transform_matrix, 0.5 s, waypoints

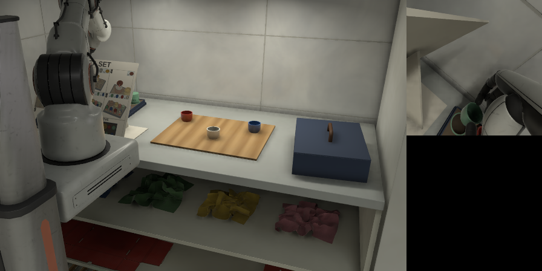R 626 500 93, -1 1 -100, -18 98 2, 26, tips 24 34 155, 24 98 157, 9 63 92, -15 60 82, -31 58 74. Base. Camera -620 -633 580, 84 36 -40, 39 -92 0
matrix: -0.984 -0.180 -0.007 0.626 -0.180 0.983 0.015 0.500 0.005 0.016 -1.000 0.093; gripper: 0.026; thumb: 0.024 0.034 0.155; index: 0.024 0.098 0.157; middle: 0.009 0.063 0.092; ring: -0.015 0.060 0.082; little: -0.031 0.058 0.074
base: 0.000 0.000 0.000

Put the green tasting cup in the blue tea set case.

matrix: -0.984 -0.176 0.003 0.627 -0.176 0.984 0.030 0.502 -0.009 0.029 -1.000 0.051; gripper: 0.010; thumb: 0.024 0.038 0.153; index: 0.025 0.093 0.156; ring: -0.014 0.059 0.082; little: -0.030 0.058 0.075
